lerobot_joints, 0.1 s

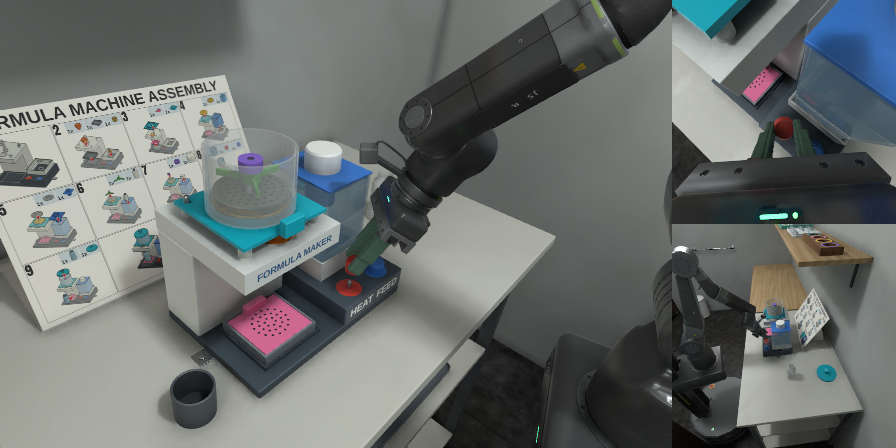R joints 0 24 111 39 24 -64, 479 3 105, 43 25 -87, 51 -86 1, 25. Torso joints 425. Base. Camera 286 524 516, 34 -77 -54, -88 -46 9
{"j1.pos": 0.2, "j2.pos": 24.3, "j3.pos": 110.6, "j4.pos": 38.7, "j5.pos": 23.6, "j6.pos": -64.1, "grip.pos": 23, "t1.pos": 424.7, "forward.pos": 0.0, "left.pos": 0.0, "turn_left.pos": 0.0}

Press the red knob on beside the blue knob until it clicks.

{"j1.pos": 0.3, "j2.pos": 26.7, "j3.pos": 110.4, "j4.pos": 43.1, "j5.pos": 22.2, "j6.pos": -68.9, "grip.pos": 14, "t1.pos": 424.8, "forward.pos": 0.0, "left.pos": 0.1, "turn_left.pos": 0.0}
